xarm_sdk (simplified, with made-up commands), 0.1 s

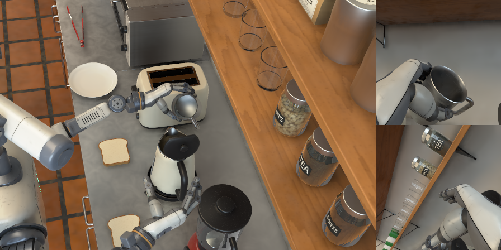R 409 -73 544, 26 95 17, 96 -27 3, 96, tips 15 -12 123, 21 106 124, 4 106 125, -13 107 122, -28 104 102. L 573 342 314, 79 -41 -45, -61 -48 -63, 74, tips 15 -3 124, 20 -91 125, 3 -92 125, -13 -92 121, -28 -88 109. Camera 186 -705 1569, 23 60 -77, 96 -26 9
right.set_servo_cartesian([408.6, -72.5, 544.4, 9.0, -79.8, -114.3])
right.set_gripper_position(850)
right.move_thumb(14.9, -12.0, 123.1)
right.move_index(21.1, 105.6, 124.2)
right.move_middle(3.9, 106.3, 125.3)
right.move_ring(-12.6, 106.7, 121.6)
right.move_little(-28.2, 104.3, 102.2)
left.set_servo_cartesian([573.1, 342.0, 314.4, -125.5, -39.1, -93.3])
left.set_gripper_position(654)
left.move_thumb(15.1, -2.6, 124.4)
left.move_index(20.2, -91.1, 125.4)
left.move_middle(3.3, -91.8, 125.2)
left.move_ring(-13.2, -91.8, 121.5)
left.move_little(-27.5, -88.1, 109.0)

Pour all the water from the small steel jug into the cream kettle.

right.set_servo_cartesian([408.2, -72.8, 544.5, 9.0, -79.8, -114.3])
left.set_servo_cartesian([572.3, 341.4, 315.4, -125.4, -39.0, -93.3])
left.set_gripper_position(526)
left.move_thumb(17.4, -41.0, 120.0)
left.move_index(20.1, -70.1, 124.5)
left.move_middle(3.9, -80.0, 124.2)
left.move_ring(-12.6, -87.2, 121.6)
left.move_little(-27.6, -88.5, 109.0)
